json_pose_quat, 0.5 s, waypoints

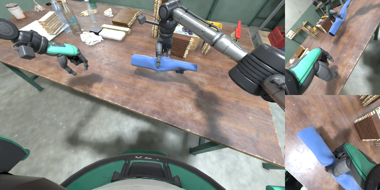R 551 -47 154, -57 1 -82, 82 -2 -57, 28, tips 20 18 125, 19 63 127, 4 58 127, -13 55 122, -28 52 109. L 444 304 193, -1 0 -100, -70 72 0, 20, tips 15 -22 124, 16 -72 125, 6 -43 74, -10 -41 66, -21 -39 60. Base. Head 4 52. Camera 110 6 526, 55 4 -83, 6 -100 0
{"right": {"position": [0.551, -0.047, 0.154], "rotation": [0.212, -0.684, -0.666, 0.210], "gripper": 0.028, "thumb": [0.020, 0.018, 0.125], "index": [0.019, 0.063, 0.127], "middle": [0.004, 0.058, 0.127], "ring": [-0.013, 0.055, 0.122], "little": [-0.028, 0.052, 0.109]}, "left": {"position": [0.444, 0.304, 0.193], "rotation": [0.005, 0.375, -0.927, 0.001], "gripper": 0.020, "thumb": [0.015, -0.022, 0.124], "index": [0.016, -0.072, 0.125], "middle": [0.006, -0.043, 0.074], "ring": [-0.010, -0.041, 0.066], "little": [-0.021, -0.039, 0.060]}, "base": [0.000, 0.000, 0.000], "head": [0.064, 0.903]}

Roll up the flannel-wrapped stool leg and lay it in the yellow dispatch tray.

{"right": {"rotation": [0.212, -0.683, -0.667, 0.209], "gripper": 0.013, "thumb": [0.018, 0.053, 0.115], "index": [0.020, 0.041, 0.119], "middle": [0.005, 0.046, 0.121], "ring": [-0.012, 0.051, 0.120]}, "left": {"position": [0.444, 0.304, 0.194], "index": [0.015, -0.071, 0.125], "middle": [0.006, -0.044, 0.074], "little": [-0.021, -0.039, 0.059]}, "base": [0.000, 0.005, 0.005]}
